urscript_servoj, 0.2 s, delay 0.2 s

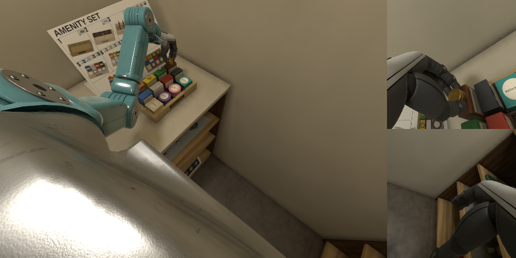R joints -46 -1 9 104 -22 -22 42, 138 -321 685, 0 0 -100, 88 -48 0, 96, tips 15 -12 123, 21 106 124, 4 106 125. L joints 30 27 25 85 21 -84 -14, 510 528 972, -1 1 -100, -97 -23 1, 17, tips 17 -31 124, 23 -64 125, 6 -63 125. Torso joints 381. Base. Head 40 58. Camera 97 44 1422, 40 34 -85, 65 -76 0
servoj([-0.7962, -0.0217, 0.1600, 1.8150, -0.3801, -0.3768, 0.7247]) # right
rq_move(0) # right
set_thumb([0.015, -0.012, 0.123]) # right
set_index([0.021, 0.106, 0.124]) # right
set_middle([0.004, 0.106, 0.125]) # right
servoj([0.5270, 0.4686, 0.4410, 1.4795, 0.3637, -1.4643, -0.2467]) # left
rq_move(209) # left
set_thumb([0.017, -0.031, 0.124]) # left
set_index([0.023, -0.064, 0.125]) # left
set_middle([0.006, -0.063, 0.125]) # left
set_torso([0.381])
set_base([0.000, 0.000, 0.0000])
set_head([0.7016, 1.0159])

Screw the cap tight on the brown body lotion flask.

servoj([-0.7960, -0.0219, 0.1599, 1.8150, -0.3803, -0.3776, 0.7245]) # right
servoj([0.7303, 0.6702, 0.3208, 1.0037, 0.8705, -1.5712, -1.0717]) # left
rq_move(248) # left
set_thumb([0.017, -0.055, 0.115]) # left
set_index([0.022, -0.052, 0.121]) # left
set_middle([0.006, -0.050, 0.120]) # left
set_head([0.6994, 1.0155])
